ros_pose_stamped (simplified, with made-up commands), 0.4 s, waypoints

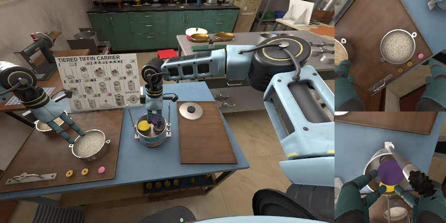R 484 -54 140, -6 10 -99, -99 14 8, 52, tips 19 -32 130, 19 36 131, -19 16 128, -19 -16 128. L 497 282 176, 0 0 -100, -74 -67 0, 112, tips 19 82 121, 19 -84 120, -19 -84 120, -19 84 120. Base. Head -15 48. Camera 130 -19 581, 64 -17 -75, -26 -97 0
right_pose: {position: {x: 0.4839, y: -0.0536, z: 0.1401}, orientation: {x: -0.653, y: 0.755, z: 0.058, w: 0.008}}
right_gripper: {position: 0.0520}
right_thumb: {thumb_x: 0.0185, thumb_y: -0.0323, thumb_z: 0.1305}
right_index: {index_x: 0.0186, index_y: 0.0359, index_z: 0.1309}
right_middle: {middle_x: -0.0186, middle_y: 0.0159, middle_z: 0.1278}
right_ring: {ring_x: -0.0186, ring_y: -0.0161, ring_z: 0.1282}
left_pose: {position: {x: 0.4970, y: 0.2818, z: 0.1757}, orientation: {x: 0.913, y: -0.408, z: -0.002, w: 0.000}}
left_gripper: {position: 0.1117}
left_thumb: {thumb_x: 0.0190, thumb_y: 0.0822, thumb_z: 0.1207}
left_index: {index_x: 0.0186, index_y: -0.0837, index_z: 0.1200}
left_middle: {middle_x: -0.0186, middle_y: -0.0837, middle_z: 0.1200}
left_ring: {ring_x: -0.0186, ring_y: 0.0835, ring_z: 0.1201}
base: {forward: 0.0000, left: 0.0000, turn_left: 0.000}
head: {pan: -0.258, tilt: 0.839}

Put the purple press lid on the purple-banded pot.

right_pose: {position: {x: 0.4840, y: -0.0560, z: 0.1264}, orientation: {x: -0.655, y: 0.753, z: 0.058, w: 0.006}}
right_gripper: {position: 0.0371}
right_thumb: {thumb_x: 0.0185, thumb_y: -0.0208, thumb_z: 0.1287}
right_index: {index_x: 0.0186, index_y: 0.0169, index_z: 0.1270}
right_middle: {middle_x: -0.0186, middle_y: 0.0160, middle_z: 0.1274}
right_ring: {ring_x: -0.0186, ring_y: -0.0160, ring_z: 0.1283}
left_pose: {position: {x: 0.4972, y: 0.2819, z: 0.1755}, orientation: {x: 0.913, y: -0.408, z: -0.002, w: 0.000}}
left_thumb: {thumb_x: 0.0190, thumb_y: 0.0842, thumb_z: 0.1192}
left_index: {index_x: 0.0186, index_y: -0.0843, index_z: 0.1195}
left_middle: {middle_x: -0.0186, middle_y: -0.0842, middle_z: 0.1196}
left_ring: {ring_x: -0.0186, ring_y: 0.0840, ring_z: 0.1197}
base: {forward: 0.0000, left: -0.0001, turn_left: 0.000}
head: {pan: -0.248, tilt: 0.837}
